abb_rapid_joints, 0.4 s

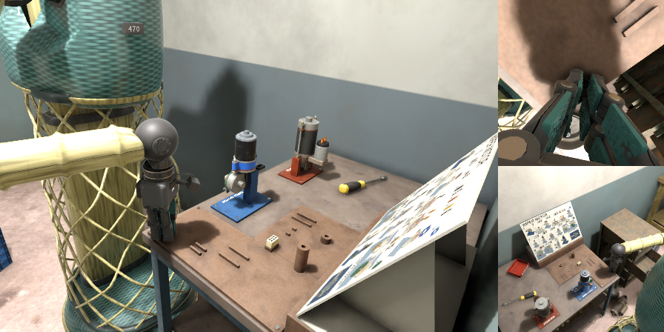R joints 36 47 111 126 49 92 37, 482 -134 22, 0 0 -100, 57 -82 0, 9. Torso joints 819. Base. Camera 1003 -466 490, -57 69 -43, 75 66 6
MoveAbsJ [35.6,47.2,110.8,126.1,49.2,92.3,36.5], vmax, fine, tool0;
g_MoveTo 9.0;
Set_torso [819.3];
Set_base [0.0,0.0,0.0];

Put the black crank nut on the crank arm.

MoveAbsJ [35.1,47.1,108.9,132.4,37.1,92.9,41.1], vmax, fine, tool0;
g_MoveTo 0.0;
